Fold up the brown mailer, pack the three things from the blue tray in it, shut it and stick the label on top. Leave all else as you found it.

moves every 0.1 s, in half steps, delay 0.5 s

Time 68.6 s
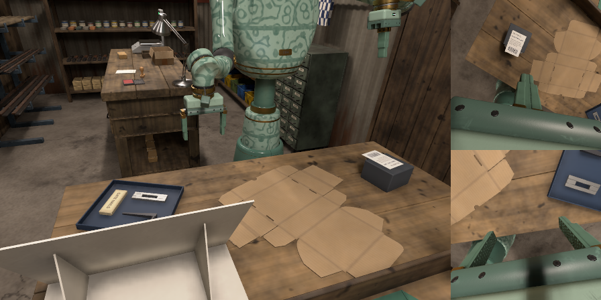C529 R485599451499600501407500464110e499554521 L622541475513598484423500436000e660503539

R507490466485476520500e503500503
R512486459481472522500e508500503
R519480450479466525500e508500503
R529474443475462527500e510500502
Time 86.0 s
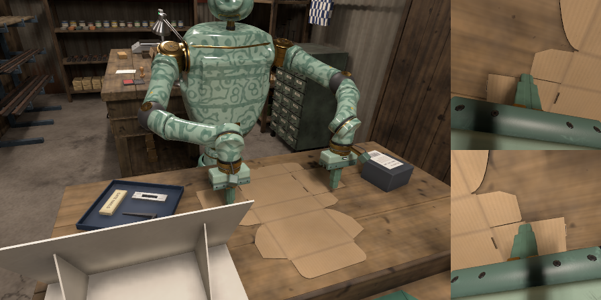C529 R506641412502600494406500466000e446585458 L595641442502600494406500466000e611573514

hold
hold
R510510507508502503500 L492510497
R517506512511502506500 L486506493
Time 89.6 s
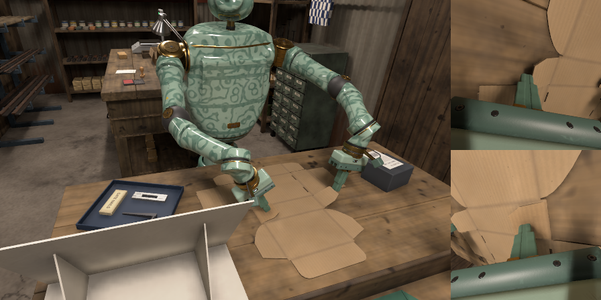C529 R535644417546587517418549471000e461591461 L594640438474595485410470469000e613577517

L439538477498500505500
L447550480498500505500
L468536488
R498506501499500503500 L492508497500500500500
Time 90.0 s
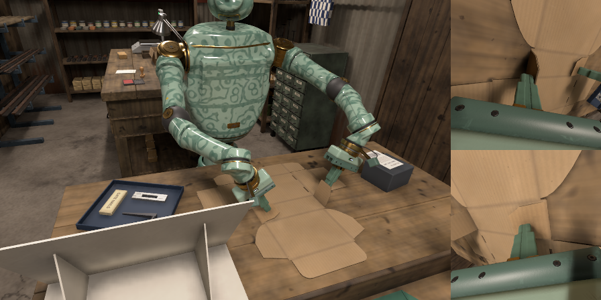C529 R535644417547587517418550471000e461591462 L582636434458589481415454473000e610579516

R480480494497500512500 L519478507504498489500
R457452487494500520500 L542454516508498479500
R430450481490500527500 L568454528509498472500
R417470487488500532500 L572474542511498471500
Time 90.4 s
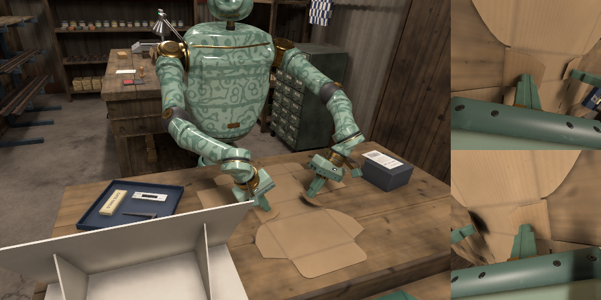C529 R535644417547587517418550471000e461591462 L569643429455587480417451474000e602583511

R420494521491500528500 L547494569511500475500
R427504562492498521500 L516506592511500480500
R429510585495498518500 L498508606510500482500e558484555
R431510589495500518500 L495508610510500484500e550482552
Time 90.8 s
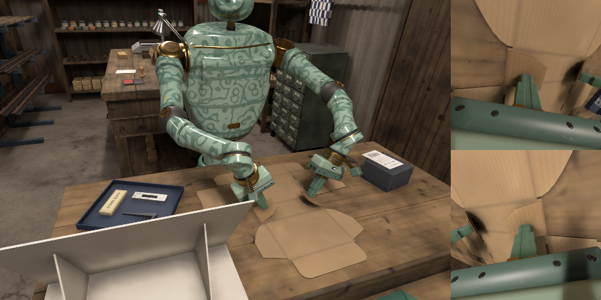C529 R533642416542589515416545471000e458589460 L571642430459589481415455472000e605579511

R434512587495500518500 L495510610511500486500e542486549
R434510587497500517500 L497512609511500486500e536488545
R432510586498500519500 L495510610510500484500
R434512583498500519500 L495512605509500485500
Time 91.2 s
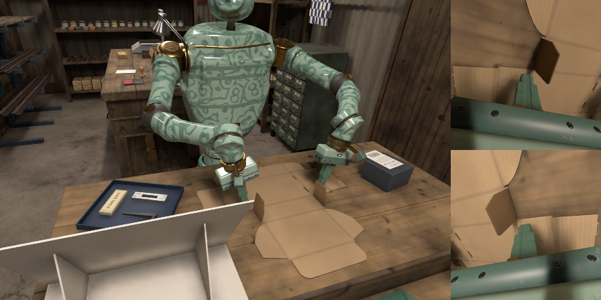C529 R515637419522597507408524468000e444588459 L582638444479597488408476469000e615575518

R448526568498500514500 L496526583508500490500
R463538548498500510500 L498540558507500492500
R480536524 L497536532
R493524510 L499522512
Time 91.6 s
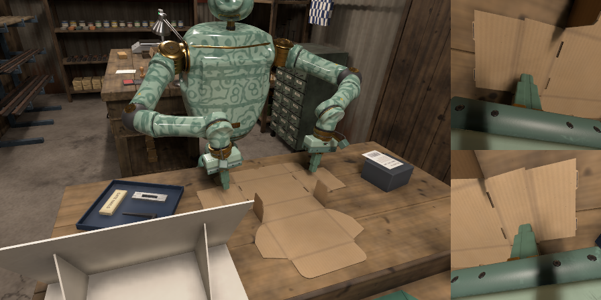C529 R501639438511599503406511467000e427589462 L582639466490599494406489468000e625571529

R499514503 L499514503
R499512503 L500512500
L500514500
hold
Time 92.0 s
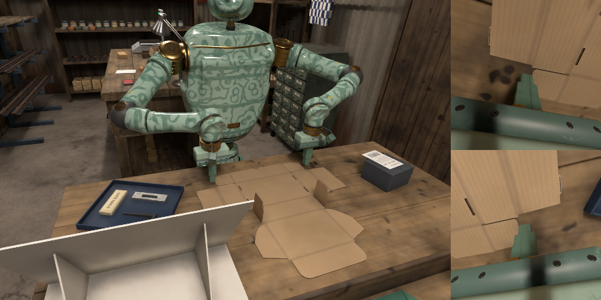C529 R490644452501600500406501467000e419589466 L581645484500600499406499467000e629572536

hold
R512508508 L492508497
R522504510 L487504495
R525504511502498499500
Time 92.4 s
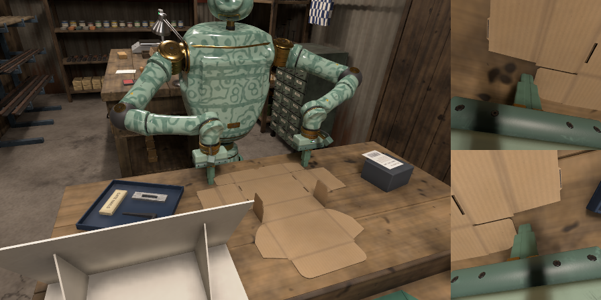C529 R490647453500600499406500467000e418590467 L581647486500600500406500467000e629573536

R512502503
R510494502504500489500 L494502496
R511486504508500479500
R511478506511500471500
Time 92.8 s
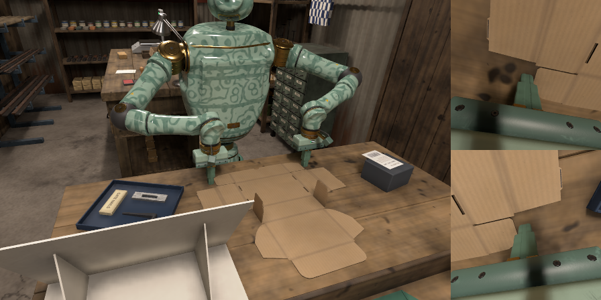C529 R490647453500600500406499467000e419590467 L580647485501600501406501467000e629573535

R514474507513500466500
R519470509514500463500
R525468511514500463500
R533468514513500466500
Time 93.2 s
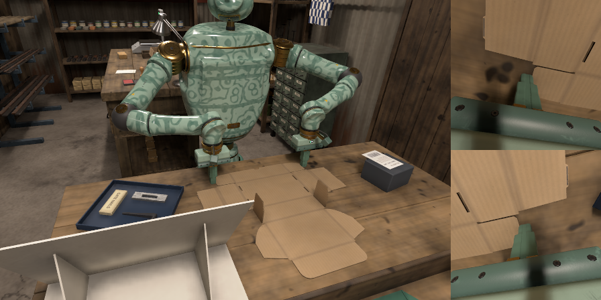C529 R492646454503600501406503467000e420591466 L580647485501600501406501467000e628573535

R543472518511500471500
R555482519508500479500
R562490520505500487500
R565506523503500492500
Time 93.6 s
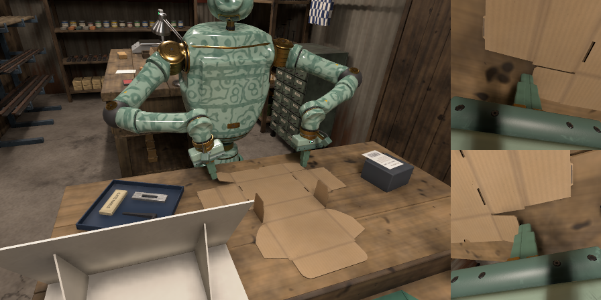C529 R493641454525596509409527468000e411590470 L580647485501600501406501467000e628573535

R566520525501500493500
R561540523502500495500
R552550518502500495500
R530540513 L494502496
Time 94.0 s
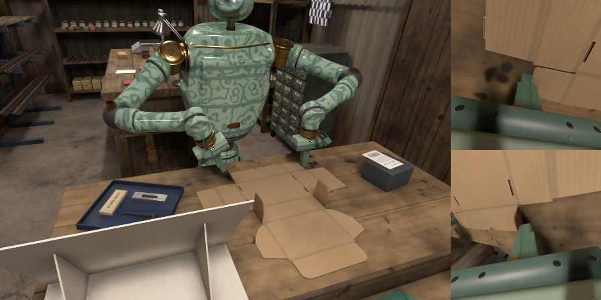C529 R503636458542589515416545470000e410592472 L579647485501600501406501467000e628573534

R509520505 L489502496
R503514501
hold
L489494494497500512500
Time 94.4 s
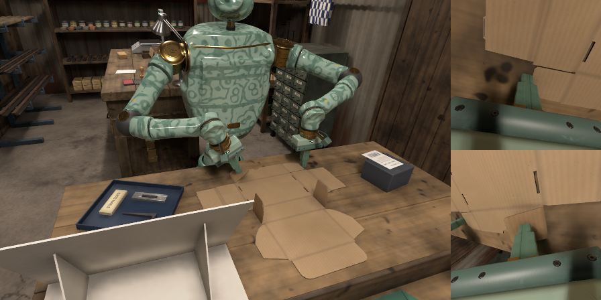C529 R517642463546587517418549471000e420598471 L579647485500600501405501467000e628573534

L489486494492500521500
R503512503 L487478495489500529500
L484474494489500534500
L480470494488500536500
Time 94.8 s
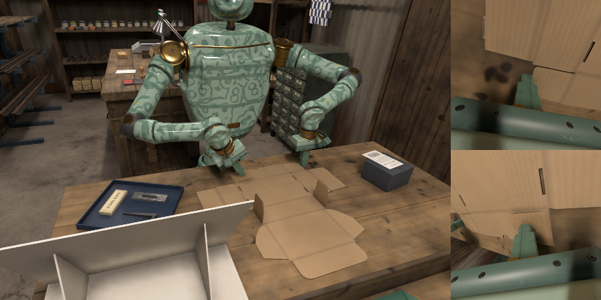C529 R519644463547587517418550471000e423601472 L579647485501600501406501467000e628573534

L474468492486500537500
L464468488487502534500
R503512503 L453472484490502531500
L444482479493500523500
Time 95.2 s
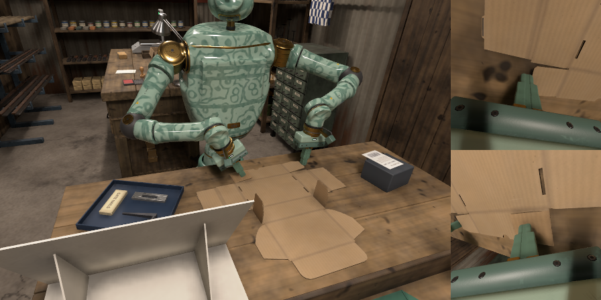C529 R519644463547587517418550471000e423601472 L579644485487599496407486467000e630573539

L439490477495500513500
L434506475497500508500
L432520476497500508500
L439540477
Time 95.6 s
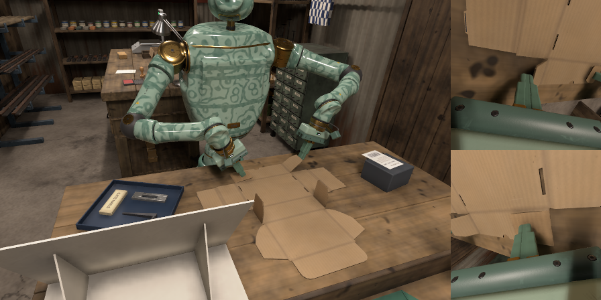C529 R519644463547587517418550471000e423601472 L574638483464592488413462470000e634573548

L449550479498500505500
L470534487
L492508493497504499500
R500500500500500500500 L500504500500500500510
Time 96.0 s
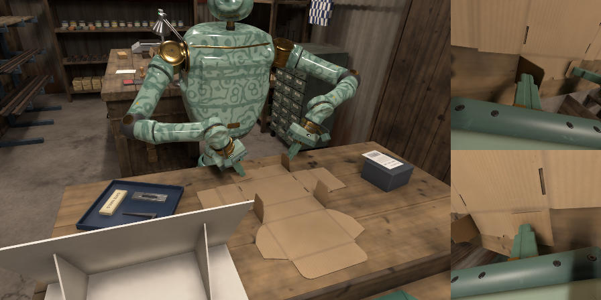C529 R519644463547586517419550471000e423601472 L560637478455588485417453471000e631577543

L500504500500500500505
hold
hold
hold
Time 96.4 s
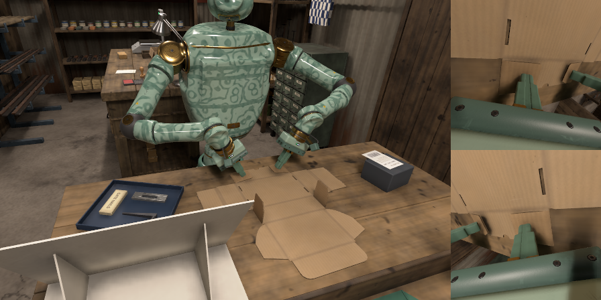C529 R519644463547586517419550471000e423601472 L552644475453587484418450471000e626583537

R500506500500500500540 L502490495500500500540
R500508500500500500540 L506480484499506498540
R498510501500500500540 L509470461491530491540
R487516495499500507540 L507468439484558483536
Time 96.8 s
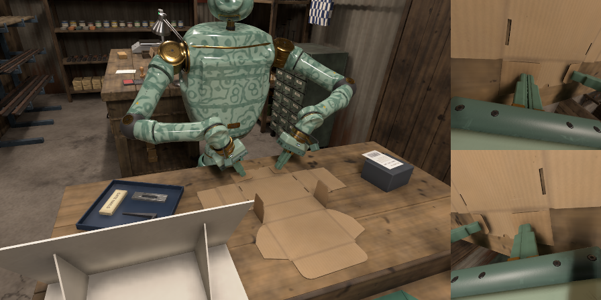C529 R519644463547586517419550471000e423601472 L552644475453587484418450471000e626583537

R466496489496500515540 L500474438481572478500
R440486479493500527516 L495488452480574476500
R427476474489494529500 L492494459478574477500
R423476476486484528500 L495494465477576478500
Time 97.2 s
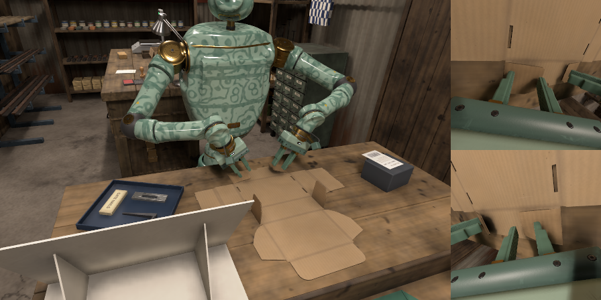C529 R521642464549586517420552471037e423601472 L553641473453587485416451475053e625582536

R445484486483458521500 L490496465477576478500
R473492493484432514500 L478500457478574477500
R486496498484420509500 L458508447478572477500
R488496499484420507500e520498491 L443516443479570479500
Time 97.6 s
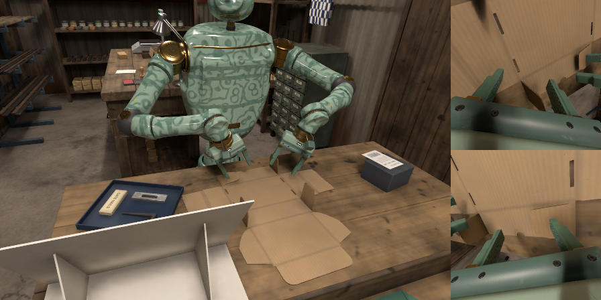C529 R513638461538592513414540469080e422596469 L553637461461592495411464528076e618579523

R488500499484420507500e522504494 L450530457484554483500
R491506500484420507500 L466544474489532490500
R496514502484418507500 L485540487493514494500
R497522503484418507500 L497528497
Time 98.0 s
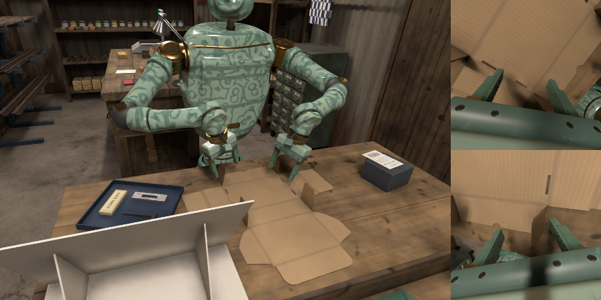C529 R503636458520597512427523436081e420589465 L550637453475597498437485576076e608577513

R497524503484420507500 L498520501
R497522503485426507500 L501516502
R499514503491454504500 L501514502
R505506502496484502500e511512504
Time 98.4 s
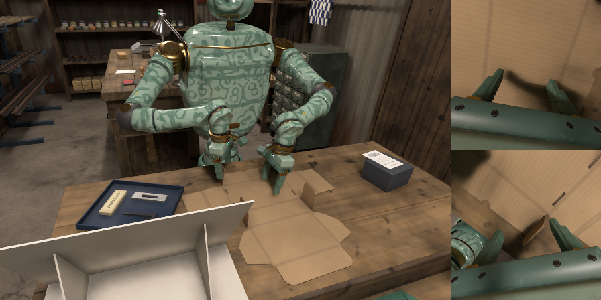C529 R501637458509599509476511404081e425589463 L540644444483598496466499594076e593580505

R530504508
R551506516
R540504515
R516500506500500500500
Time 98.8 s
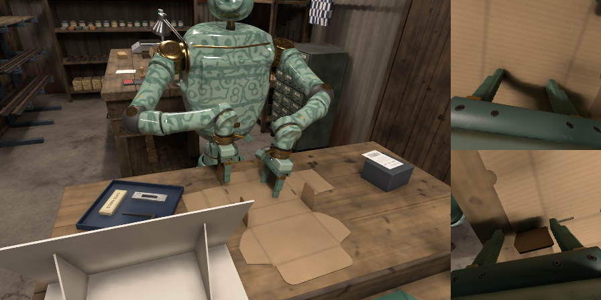C529 R501641459501600500531500405081e428592464 L540646444484599495467499594076e591582505

hold
hold
hold
hold
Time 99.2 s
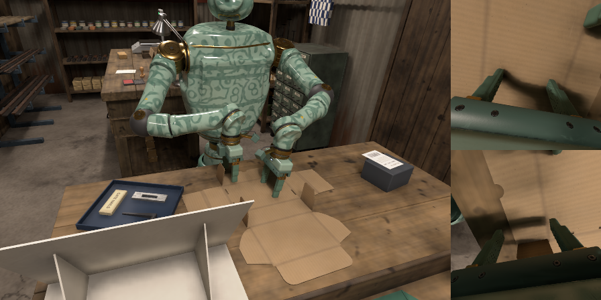C529 R508642461500600500533500406081e434594464 L540646444484599495467499594076e591582505

R499500498
R498502496
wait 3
R477500488
R452500478500498500500
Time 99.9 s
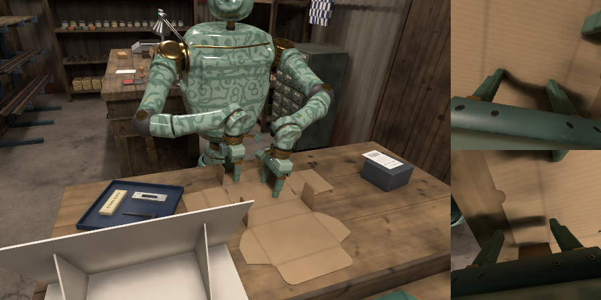C529 R509642461500600500533500406081e436595463 L540646444484599495467499594076e591582505

R442500474500496500500
R449500475
R470502478
R493500484
R505480482
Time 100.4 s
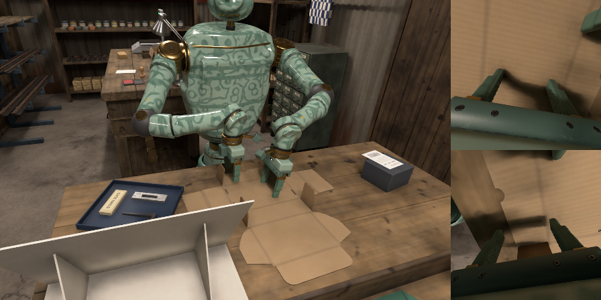C529 R507642460500600500533500406081e434594464 L540646444484599495467499594076e591582505

R508458479e510480484
R509450472e514476483
R514456463500500500500
R517464455
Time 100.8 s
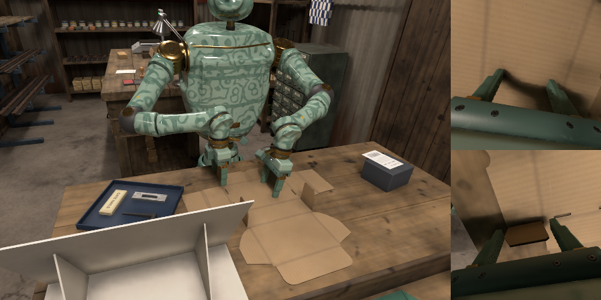C529 R497643455500600500535500406081e425593465 L540646444484599495467499594076e591582505

R520470451 L499516503
R520480447
R519494445 L497508503498500501475
R519508445 L496470502
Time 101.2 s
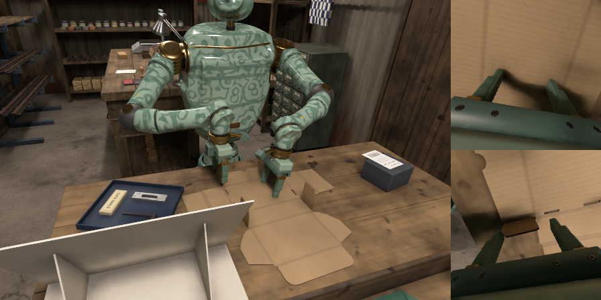C529 R498636451500600500535500406081e427589463 L540646444484599495467499594076e591582505

R517518450 L493424499
R513512470 L482394499500496500500
R507508486 L469400510500496500500
L447434533
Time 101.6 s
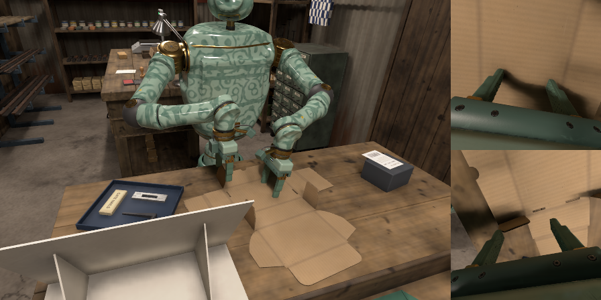C529 R501629442500600502535502407082e432584459 L540646444484599495467499594075e591582505

L433472555
L441504564
L462528557
L485554531
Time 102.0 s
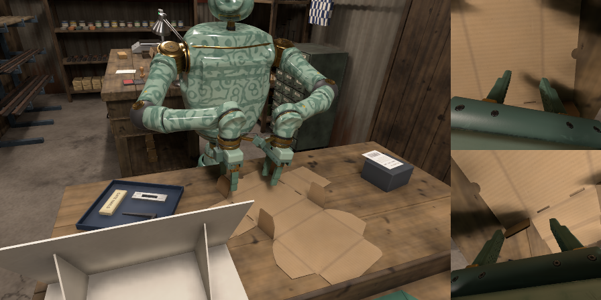C529 R505631432500600501535501406081e438585458 L539633444484598494466500594050e593575503

L498568505
L502546495
L501516497
hold
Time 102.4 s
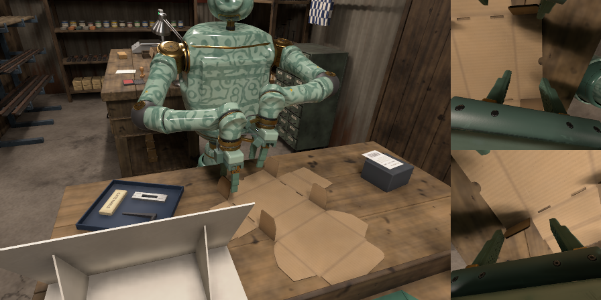C529 R505631431500600501535501406081e438585458 L527625454484598494465500594050e592570502

L500500500500498500460
L500500500500498500460
L500500500500500500461
hold
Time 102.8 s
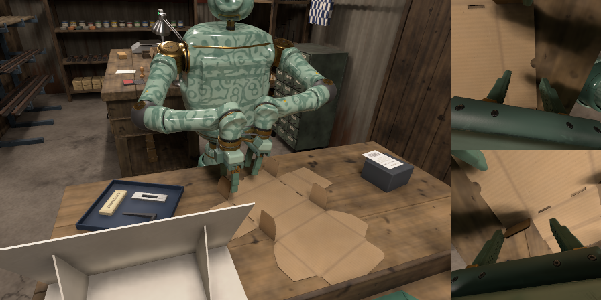C529 R505631431500600501535501406081e438585458 L525636457484598494465500594050e592577503

hold
hold
R493504503499490498500 L510494454499486503540
R485504507499478498500 L521492407496472506540
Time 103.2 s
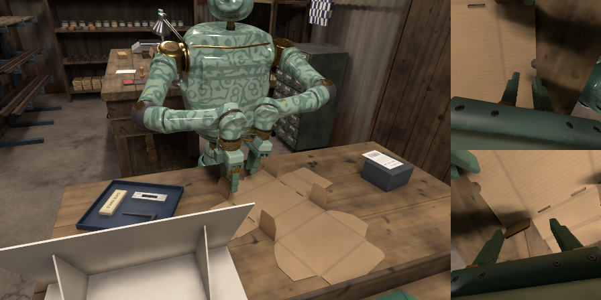C529 R505631431500600500535501406081e438585458 L525636457484598494465500594010e592577503

R480504509500474500500 L528500388495468509540
R480502509498474501500 L531512395496470506539
R483502510500476500500 L527536424495476504500
R482506508500478500500 L517554455497484503500
R489522505500486500500e492524512 L508548479
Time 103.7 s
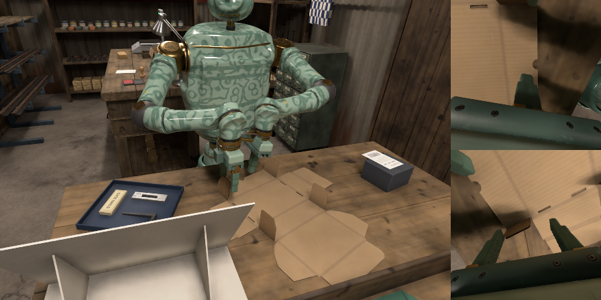C529 R505631432500600500538500407081e438586459 L526636453483598493461500592006e591577503

R497536503 L503528492
R501544502 L500520500497500499500
R500542500 L500518500
R503530497 L501520502
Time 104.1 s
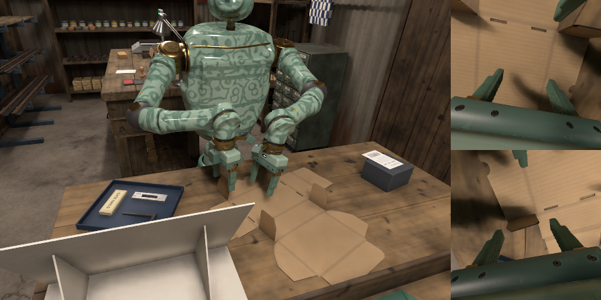C529 R501632433500600500555500416081e434587460 L532639432481597488443499582076e581578500

R507512490
R510482484
R511456482
R517450475
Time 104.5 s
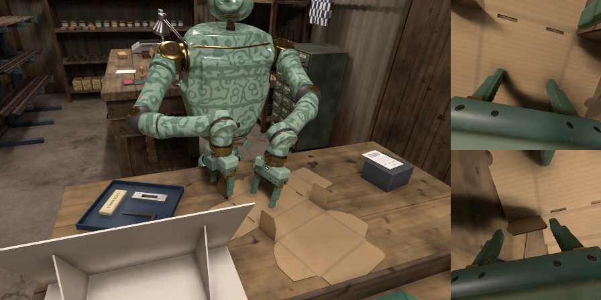C529 R499639434500600500560500420081e433592463 L533646430480597486440499580076e578581500

R523456468
R528464461
R532474455
R535486451
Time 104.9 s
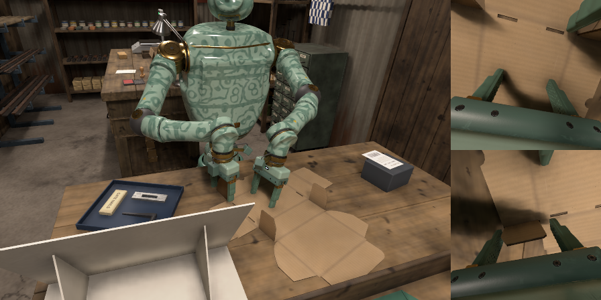C529 R500641433500600500560500420081e435593463 L533646430480597486440499580076e577582500

R535496451
R533506456
R530514460
R522518470
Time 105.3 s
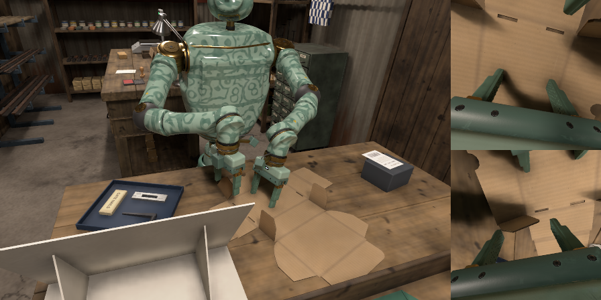C529 R504631427499600501560501420082e440587459 L533646430480597486440500580076e577582500

R511518482
R505516491
hold
hold
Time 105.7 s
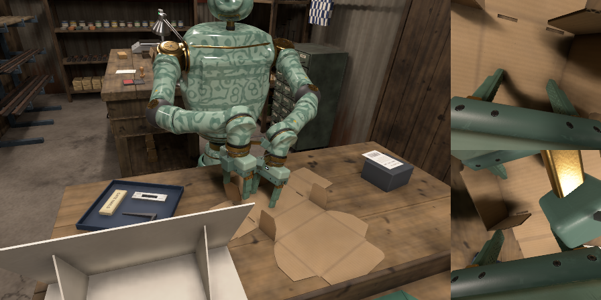C529 R511629418499600501560502420081e452583457 L533646430480597486440500580076e577582500

hold
R502514495
R505514491 L501512502500500500474
R503514492 L501472502
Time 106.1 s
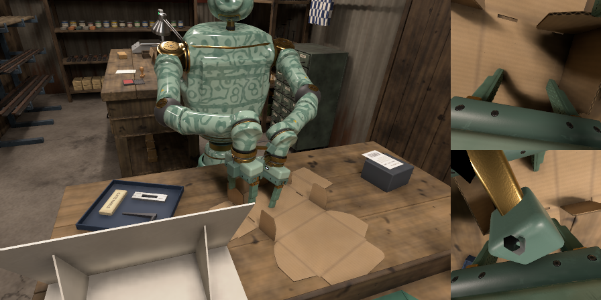C529 R514630414499600501560501420080e457582457 L533646430480597486440499580076e577582500

L504428505501500497500
L509396509504500494500e525436488
L509400520508500490500e517432488
L487432539507500490500
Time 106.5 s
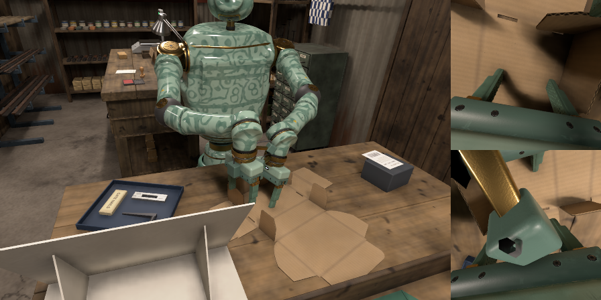C529 R514630414499600501560501420080e458582457 L533646430480597486440500580076e577582500

L464472556
L456504562
L461526553
L480552529
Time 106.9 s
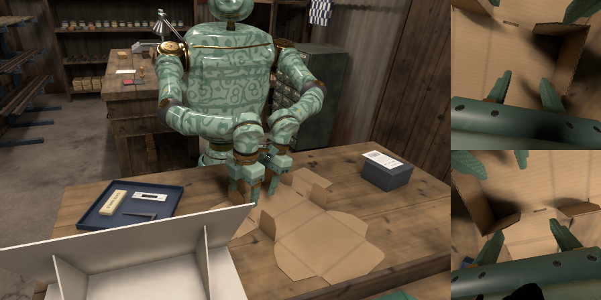C529 R515631413499600501560501420080e459582457 L534634431482597487440500580050e582575499

L495566504
L503548497
hold
hold
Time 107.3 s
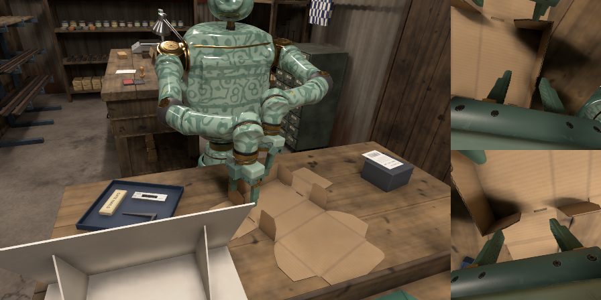C529 R515631413499600501559501420080e459582457 L528625441486598489440501580050e586570499

L500500500500500500460
L500500500500500500460
L500500500500500500460
L500500500500500500486
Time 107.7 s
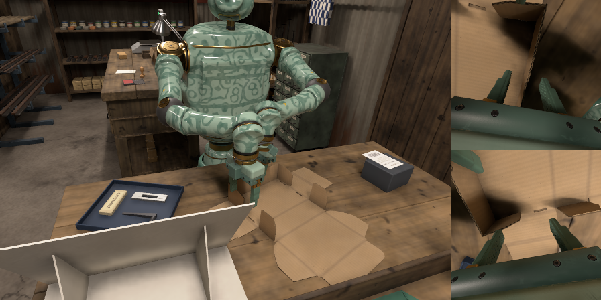C529 R515631413499600501559501420080e459582457 L526636444486599490440500580050e585576500

hold
hold
R496492502
R498476501
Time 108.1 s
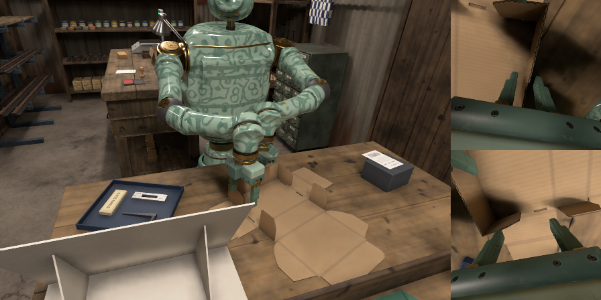C529 R515631413499600501559501420080e459582457 L526636444486598490440500580014e585576500

R503474503497502499500 L503500507501504502500
R511486506497508499500 L506500519501508502500
R519496509497514499500 L512500532500512500500
R522500510497516497500 L516500539500514500500
R524500509497518497500 L520500544503518501500
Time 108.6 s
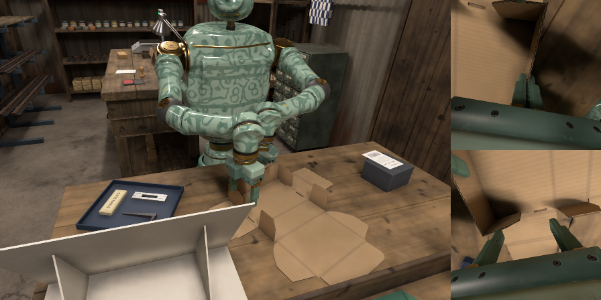C529 R515630413499600501559501420081e459582457 L526636444486598490441500580002e585576500

R522500510497520499500 L521500545503520501500
R519500507497520499500 L520500544503518501500
R516500506497518497500 L518500540503516501500
R511500504499514498500 L515502533503514501500
